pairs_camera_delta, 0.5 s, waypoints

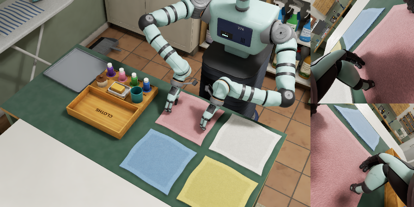R 87 18 1758, 2 67 74, -57 62 -54, 45, tips 12 11 104, 18 68 105, 4 69 105. L 244 96 1684, 1 67 74, 57 -62 54, 45, tips 13 -11 104, 18 -68 105, 4 -68 105. Base. Camera 1333, -2 -67 -74

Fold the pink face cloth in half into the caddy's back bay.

R: position x=+1 y=+1 z=+2 rotation rx=+0.0 ry=+0.0 rz=-0.1 grip=-10 thumb thumb_x=+0 thumb_y=+5 thumb_z=+0 index index_x=+0 index_y=-5 index_z=+0 middle middle_x=+0 middle_y=-5 middle_z=+0 | L: position x=+0 y=+1 z=+1 rotation rx=+0.0 ry=+0.0 rz=-0.1 grip=-11 thumb thumb_x=+0 thumb_y=-6 thumb_z=+0 index index_x=+0 index_y=+5 index_z=+0 middle middle_x=+0 middle_y=+5 middle_z=+0 | base forward=+0 left=+0 turn_left=+0.0
